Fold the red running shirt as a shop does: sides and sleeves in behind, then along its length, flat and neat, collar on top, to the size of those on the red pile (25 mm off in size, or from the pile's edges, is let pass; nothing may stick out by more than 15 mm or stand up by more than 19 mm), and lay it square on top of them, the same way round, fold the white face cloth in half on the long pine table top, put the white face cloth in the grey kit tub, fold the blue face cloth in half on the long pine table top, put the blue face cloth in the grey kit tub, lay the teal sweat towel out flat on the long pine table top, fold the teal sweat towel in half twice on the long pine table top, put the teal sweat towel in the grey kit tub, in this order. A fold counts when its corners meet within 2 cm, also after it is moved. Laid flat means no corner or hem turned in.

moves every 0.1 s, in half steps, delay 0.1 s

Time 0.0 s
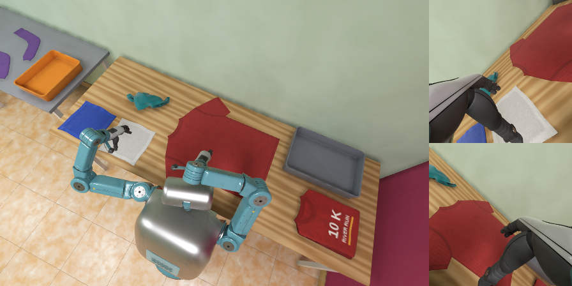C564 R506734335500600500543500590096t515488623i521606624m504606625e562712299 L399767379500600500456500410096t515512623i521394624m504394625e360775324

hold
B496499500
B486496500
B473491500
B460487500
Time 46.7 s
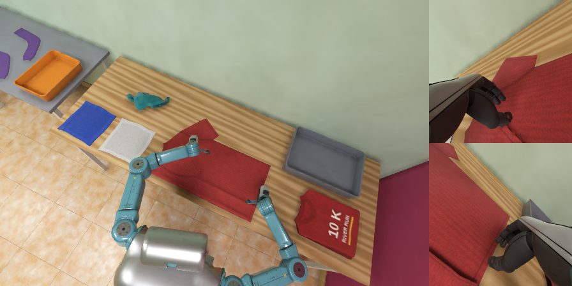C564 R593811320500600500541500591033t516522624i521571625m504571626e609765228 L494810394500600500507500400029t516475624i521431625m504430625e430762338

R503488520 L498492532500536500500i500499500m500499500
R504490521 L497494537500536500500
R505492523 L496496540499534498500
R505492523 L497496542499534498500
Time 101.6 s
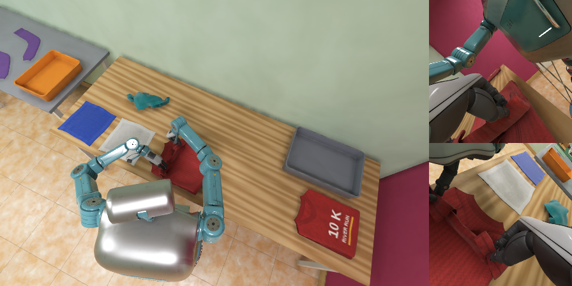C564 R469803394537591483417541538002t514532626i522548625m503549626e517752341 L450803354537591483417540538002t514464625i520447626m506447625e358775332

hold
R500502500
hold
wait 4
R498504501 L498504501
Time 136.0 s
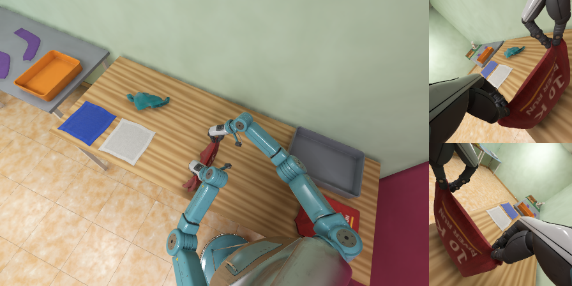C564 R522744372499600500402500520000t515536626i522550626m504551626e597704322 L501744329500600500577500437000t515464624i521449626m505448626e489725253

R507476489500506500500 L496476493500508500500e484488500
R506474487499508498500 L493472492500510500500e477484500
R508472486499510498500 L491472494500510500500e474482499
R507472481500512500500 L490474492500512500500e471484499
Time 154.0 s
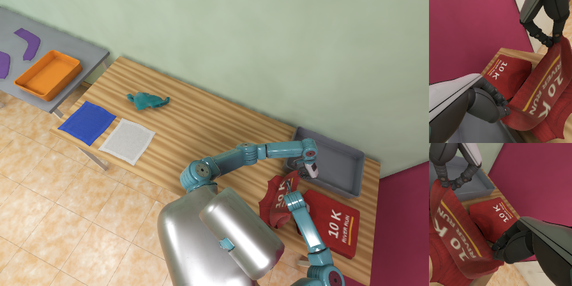C564 R619764292486599502597514482000t511537625i522548625m504552626e617715225 L638764336489599508422486561000t517464624i521449626m507450625e557726347

R500528500e493576504 L498528501e504548502
Re499540503 Le504530500
L500500500
hold
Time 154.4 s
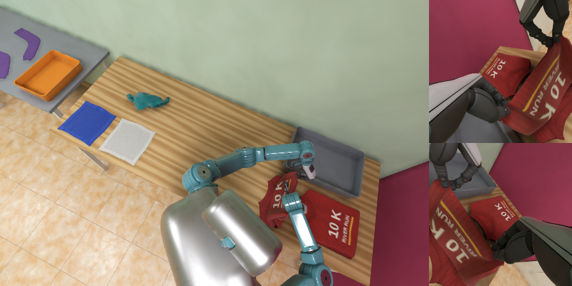C564 R619770292487599502598514483000t511537625i522548625m504552626e616730225 L638770337489599508422486561000t517464624i521449626m507450625e558735348

R497500499
hold
hold
L500500500
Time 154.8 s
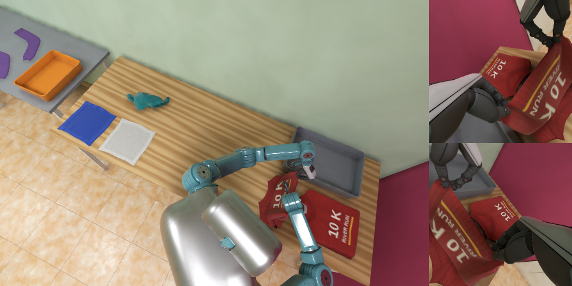C564 R618769292487599502598514483000t511537625i522548625m504552626e616730226 L638769336489599508422486561000t517464624i521449626m507450625e558735347

B502498500
B508491500
B517481500
B526471500
B533463500
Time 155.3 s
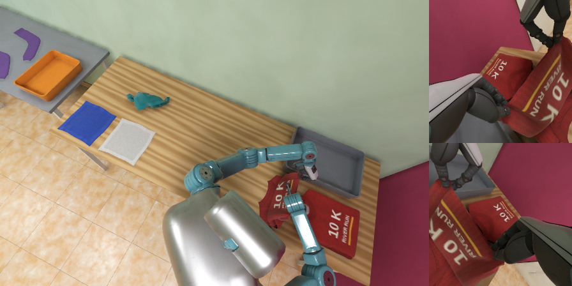C564 R621769292487599502598513483000t511537625i522548625m504552626e621730223 L640769335489599508422486561000t517464624i521449626m507450625e562735345

R503502498 B538457500
B540455500
B539456500
B536459500
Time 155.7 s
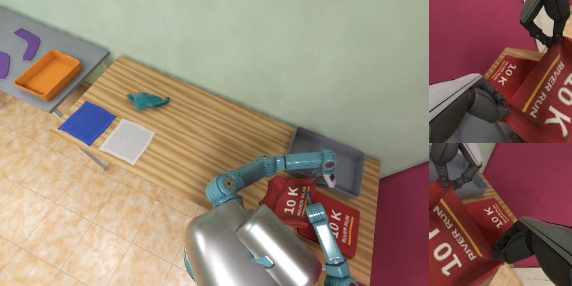C564 R645769281487599502598514483000t511537625i522548625m504552626e643730214 L664769325489599508422486561000t517464624i521449626m507450625e584735336

B531465500
B524473500
B515483500
B506493500
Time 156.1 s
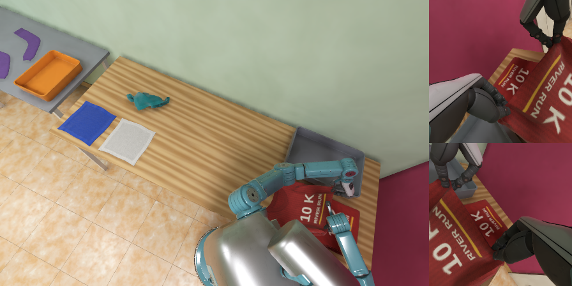C564 R663770272486599503597514483000t511537625i522548625m504552626e662730205 L682770316489599508422486561000t517464624i521449626m507450625e603735327

hold
hold
hold
hold
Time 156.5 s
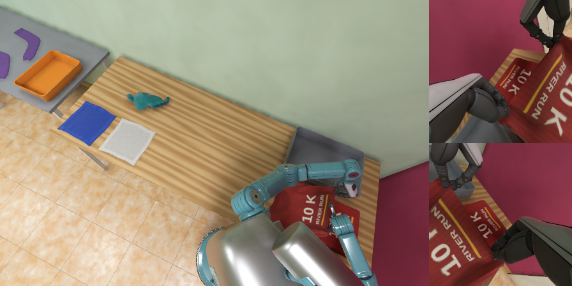C564 R666769271487599502598514483000t511537625i522548625m504552626e664730204 L686769315489599508422486561000t517464624i521449626m507450625e605735326

hold
hold
hold
R500502500 L500502500
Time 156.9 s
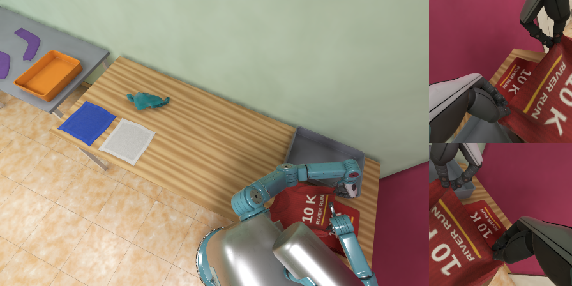C564 R666769271487599502598514483000t511537625i522548625m504552626e664730204 L686769315489599508422486561000t517464624i521449626m507450625e605735326

R500512500e503512501 L500512500e502514499
R500530500e505528501 L500530500e503536498
R502546499e510538501 L502548499e503552498
R502554499e510540501 L503554501e503556501
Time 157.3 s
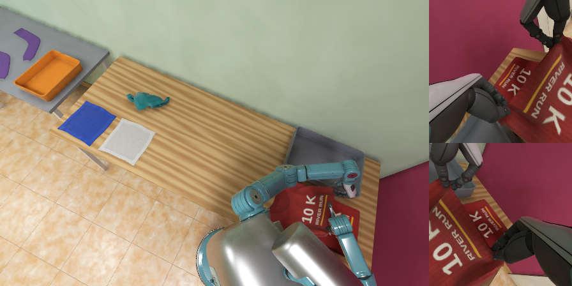C564 R666773271487599502598514483000t511537625i522548625m504552626e664732204 L685773315489599508422486561000t517464624i521449626m507450625e606739326

R500548500e511538503 L501548502e504554502
R498542501e512536504 L500542500e504552502
R500540500e514534503 L500540500e503550505
R500532500e514532503 L500532500e504548507
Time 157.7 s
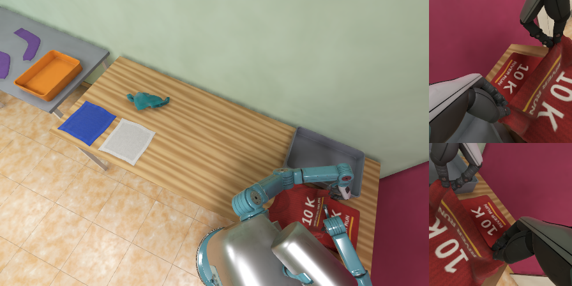C564 R666783271487599502598514483000t511537625i522548625m504552626e667741205 L686783315489599508422486561000t517464624i521449626m507450625e606750326

Re512520504 L498514501e504534507
hold
hold
hold
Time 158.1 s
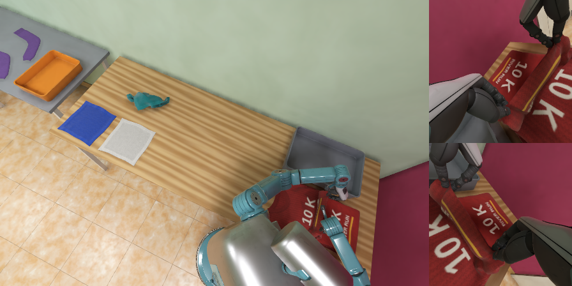C564 R666787271487599502598513482000t511537625i522548625m504552626e669745205 L686787315489599508422486561000t517464624i521449626m507450625e607757327

hold
hold
hold
R499500498
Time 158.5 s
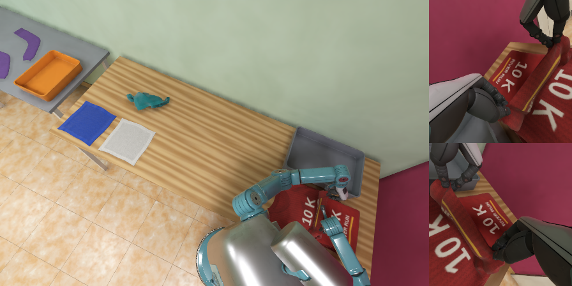C564 R666787271487599502598514483000t511537625i522548625m504552626e669745205 L686787315489599508422486561000t517464624i521449626m507450625e607757327

L500500500
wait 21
R500496500 L500494500
R500482500e495484499 L500480500e498480497
R500462500e491468496 L500462500e499458494
R497448499e489458497 L499448498e498446492
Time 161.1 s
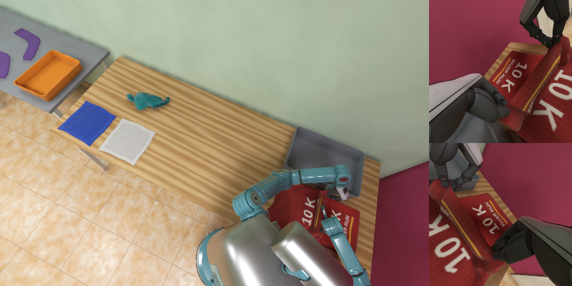C564 R666785271487599502598514483000t511537625i522548625m504552626e669744205 L686785315489599508422486561000t517464624i521449626m507450625e607756327

R497450499e487462498 L499448498e499448494
R500456500e489466497 L501454502e498450492
R502460499e488466496 L501460502e498452492
R502464499e488466496 L500464500e497454490
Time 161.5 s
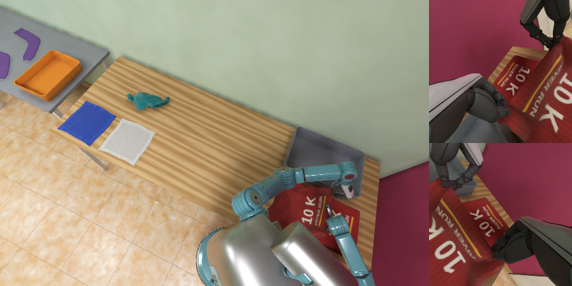C564 R666776271487599503598514483000t511537625i522548625m504552626e666735205 L685776315489599508422486561000t517464624i521449626m507450625e607745326

R500474500e488468496 L500474500e495458489
Le498476492
hold
L502504499
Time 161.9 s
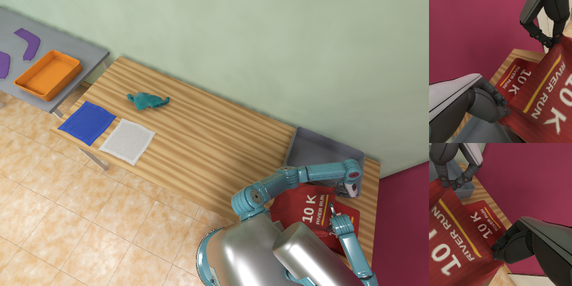C564 R666769271487599502598514482000t511537625i522548625m504552626e664729204 L685769315489599508422486561000t517464624i521449626m507450625e606736324

hold
hold
hold
hold
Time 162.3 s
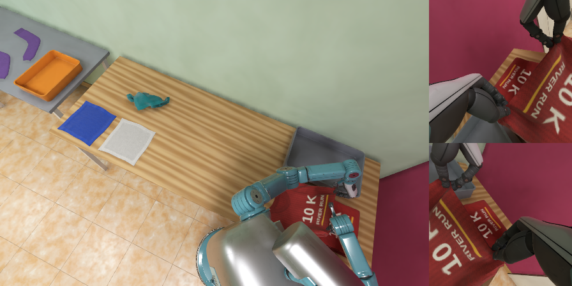C564 R666770271487599502598514483000t511537625i522548625m504552626e664730204 L686770315489599508422486561000t517464624i521449626m507450625e606737324

B498503500
B493508500
B488514500
B483519500
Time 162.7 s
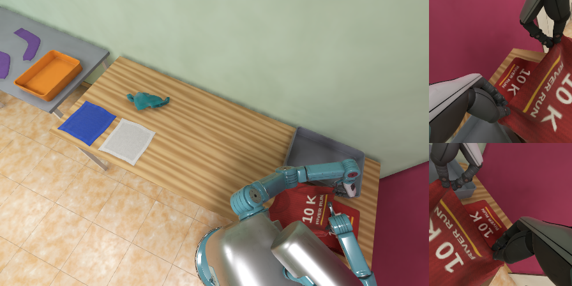C564 R665770272486599503597514482000t511537625i522548625m504552626e662730205 L684770315489599508422486561000t517464624i521449626m507450625e604737324

B478525500
B473531500
B469536500
B465540500
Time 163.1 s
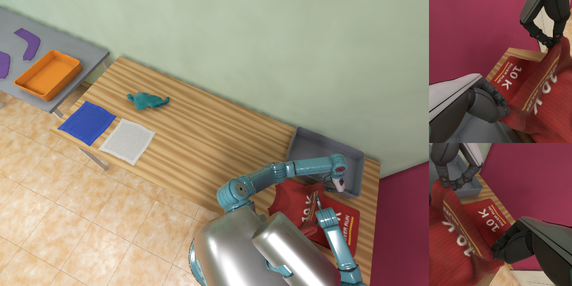C564 R650770279486599503597514483000t511537625i522548625m504552626e650729211 L669770322489599508422486561000t517464624i521449626m507450625e592737330

B462544500
B459547500
B457549500
B455551501
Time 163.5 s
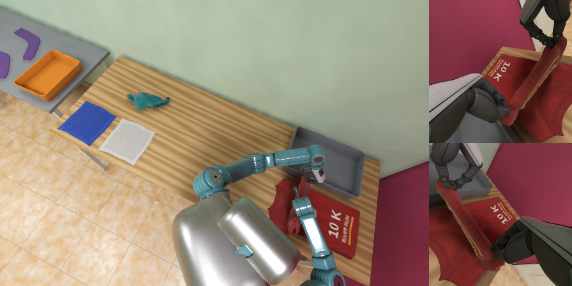C564 R629770288487599502598514483000t511538625i522548625m504552626e627729221 L649769332489599508422486561000t517464624i521449626m507450625e569737341

B454553501
B454554500
B454553500
B455552500
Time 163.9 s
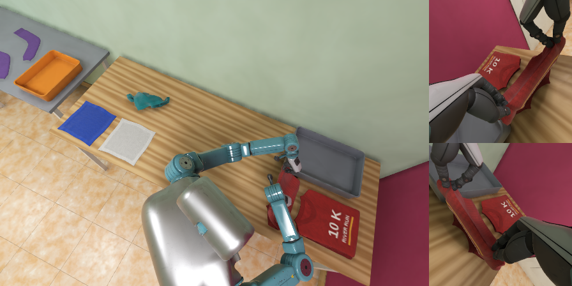C564 R597769303487599502598514483000t511538625i522548625m504552626e599729234 L617769347489599508422486561000t517464624i521449626m507450625e541737354

B456550500
B458548500
B461545500
B464541500
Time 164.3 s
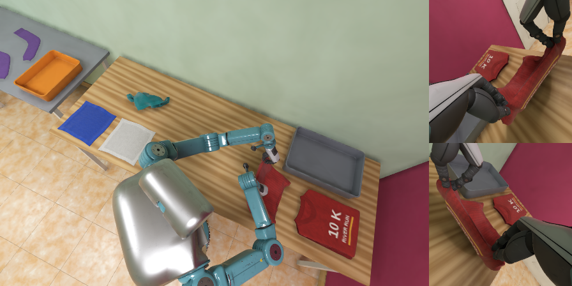C564 R574769313487599502598514483000t511538625i522548625m504552626e572729246 L594769357489599508422486561000t517464624i521449626m507450625e514737366

B468537500
B472532500
B476527500
B481521500
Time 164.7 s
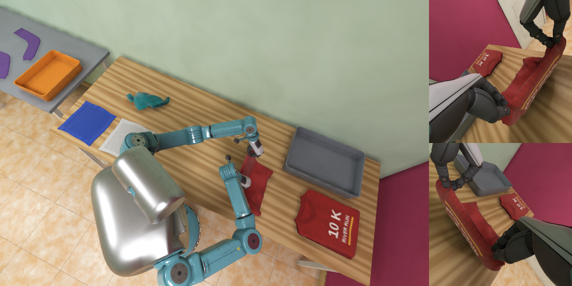C564 R552769324487599502598513483000t511538625i522548625m504552626e552729256 L572769367489599508422486561000t517464624i521449626m507450625e494737375

B486516500
B492510500
L503500501
hold
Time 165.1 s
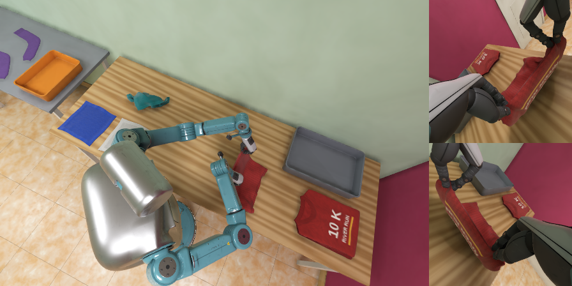C564 R545769327487599502598513483000t511538625i522548625m504552626e543729260 L565769370489599508422486561000t517464624i521449626m507450625e485737379

hold
hold
hold
hold
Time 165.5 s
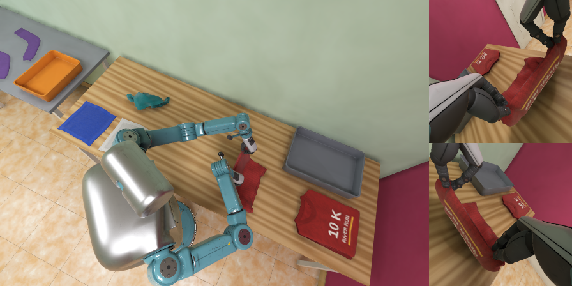C564 R545769327487599502598514483000t511538625i522548625m504552626e544729260 L565769370489599508422486561000t517464624i521449626m507450625e486737379

hold
hold
hold
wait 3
B497503500
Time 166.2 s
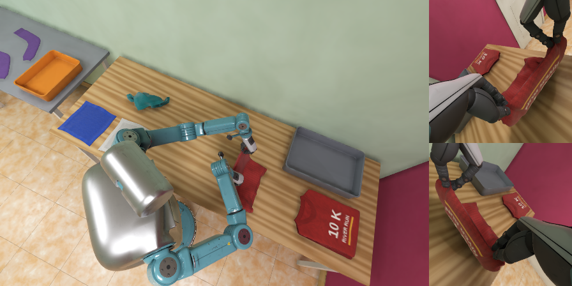C564 R545769327487599502598514483000t511538625i522548625m504552626e543729260 L565769371489599508422486561000t517464624i521449626m507450625e485737379

B488511500
B477522500
B469530500
B468531500
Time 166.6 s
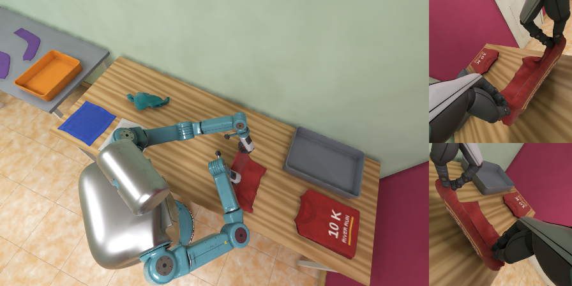C564 R542770328486599503597514483000t511538625i522548625m504552626e537729262 L562770372488599508422486561000t517464624i521449626m507450625e479737381

B474525500
B486513500
hold
hold
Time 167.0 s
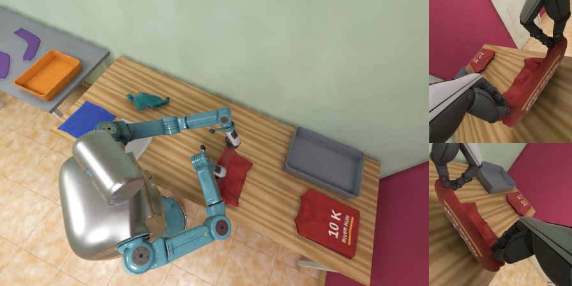C564 R524769334487599502598513483000t511538625i522548625m504552626e523729267 L543769378489599508422486561000t517464624i521449626m507450625e464737386

hold
hold
hold
hold
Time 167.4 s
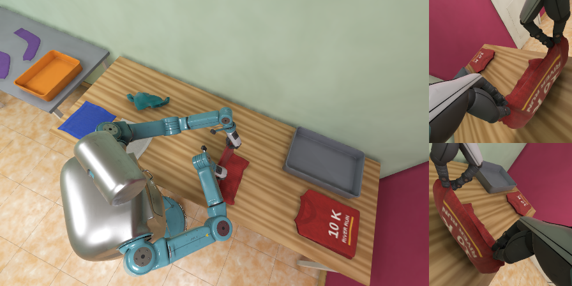C564 R525769334487599502598514483000t511538625i522548625m504552626e523729267 L545769378489599508422486561000t517464624i521449626m507450625e465737386

hold
hold
R500504500 L500504500
R500516500e503518501 L500518500e503520501
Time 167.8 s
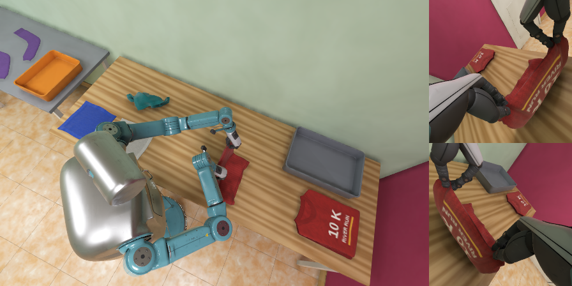C564 R525769334487599502598514483000t511538625i522548625m504552626e523729267 L545769378489599508422486561000t517464624i521449626m507450625e465737386

R500534500e507534503 L500534500e504540502
R500548500e511542503 L501548502e502554503
R503554501e512542500 L501554502e502554503
R500550500e512540500 L500552500e502552503
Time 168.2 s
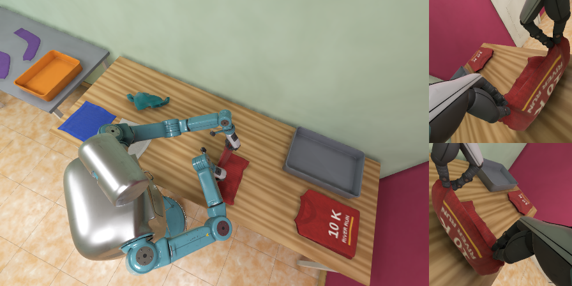C564 R525776334487599502598514483000t511538625i522548625m504552626e524735267 L545776378489599508422486561000t517464624i521449626m507450625e465744386

R499542498e511536503 L500542500e503548505
R500538500e514534503 L500538500e504546507
R500542500e514534503 L500542500e504548507
R500540500e514534503 L501540502e504548507
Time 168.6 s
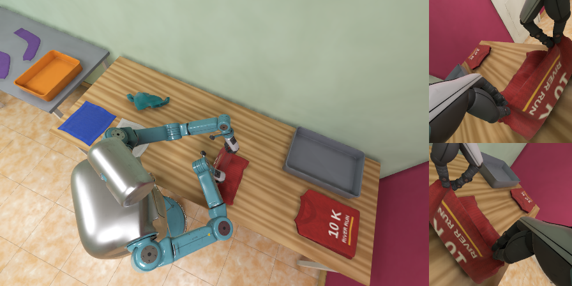C564 R525786334487599502598513483000t511538625i522548625m504552626e526743267 L545786378489599508422486561000t517464624i521449626m507450625e466755387

R500538500e514534503 L499538503e504548507
R500538500e515534505 L498536501e505548509
R499534498e515532505 L499532498e505548509
R499520498e515524505 L500520500e506538510
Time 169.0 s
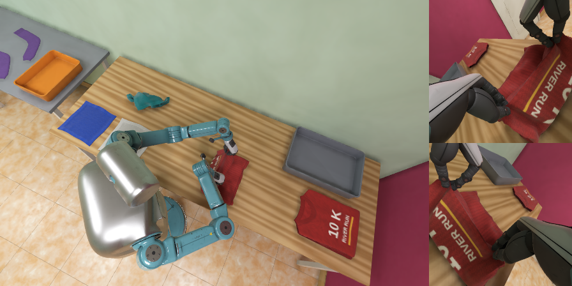C564 R525793334487599502598514483000t511538625i522548625m504552626e529751268 L545793378489599508422486561000t517464624i521449626m507450625e466765389

L500506500
hold
hold
hold
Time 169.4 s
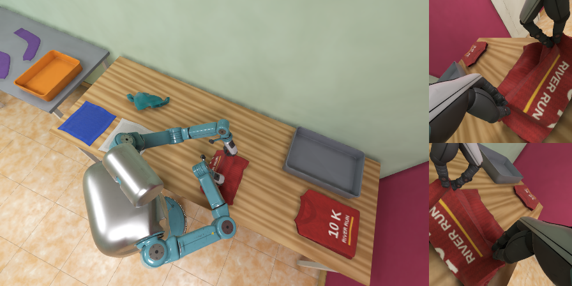C564 R525797334487599503598513483000t511538625i522548625m504552626e531753269 L545796378489599508422486561000t517464624i521449626m507450625e467770390

hold
hold
hold
R496502500 L498502504
R492506502e501492506 L494506506499500498500
